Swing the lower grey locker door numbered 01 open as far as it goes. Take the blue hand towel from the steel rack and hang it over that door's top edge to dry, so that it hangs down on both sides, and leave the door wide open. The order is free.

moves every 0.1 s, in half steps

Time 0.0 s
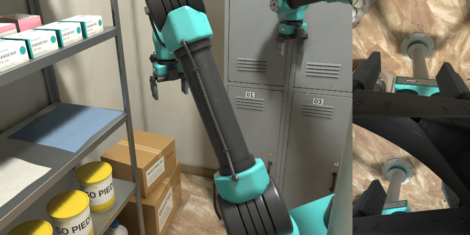C526 R614597596500600500593500537094 L493607518500600499593500536094

hold
R498516499501500503500
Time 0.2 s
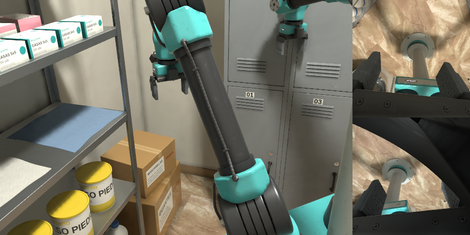C526 R614597596500600500593500537094 L493607518500600499593500536094

R495540497502498510495
R490570497504498518500
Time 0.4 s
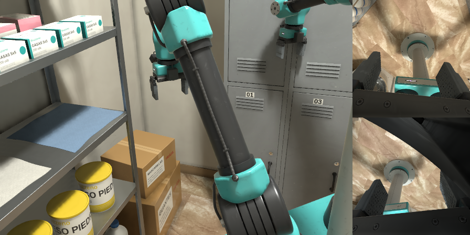C526 R613603596495600500593504537089 L493607518500600499593500536094

R487594495506500523497
R486606493506504523500
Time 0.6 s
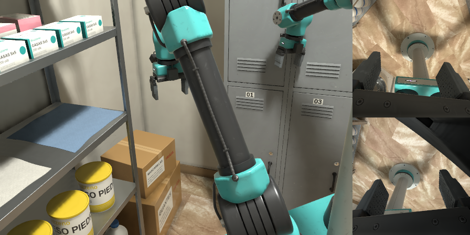C526 R611614596486599503592512537086 L493607518500600499593500536094

R486608493508506524497
R486610493509508522500
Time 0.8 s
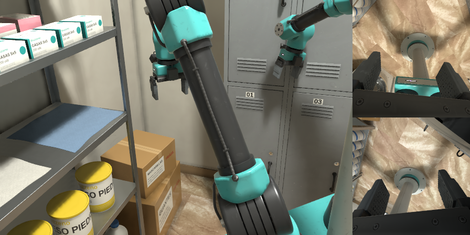C526 R610626595478597506592519535083 L493607518500600499593500536094

R488608494509510522496
R487608495510512521500
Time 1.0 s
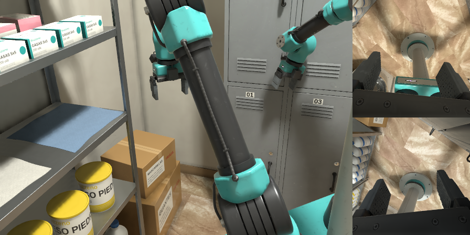C526 R608637594471595510591525532079 L493607518500600499593500536094

R488608496511514519497
R489610495511514514500
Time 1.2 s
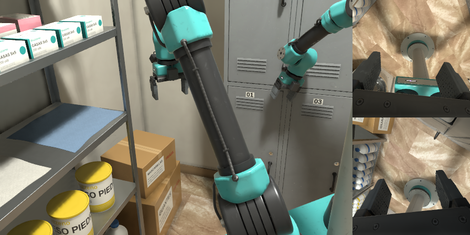C526 R607649594465592515591530528076 L493607518500600499593500536094

R489610495512516513497
R489608495512518511500
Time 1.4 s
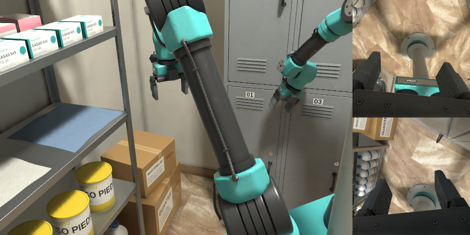C526 R606661593462590521591533524073 L493607518500600499593500536094

R491606495513518509497
R491608495513518505500
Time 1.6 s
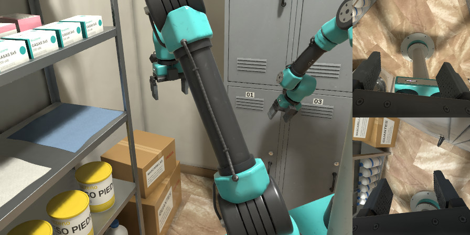C526 R605673593461588528592534519070 L493607518500600499593500536094

R491612495513518502497
R490610497515520501500
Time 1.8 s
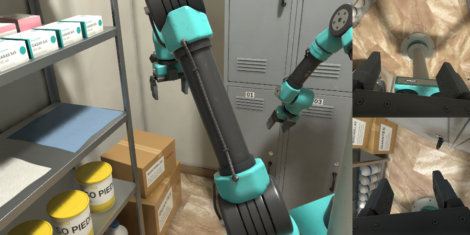C526 R604682592462587533593534516067 L493607518500600499593500536094

R493610496517520497496
R494608495517520493500
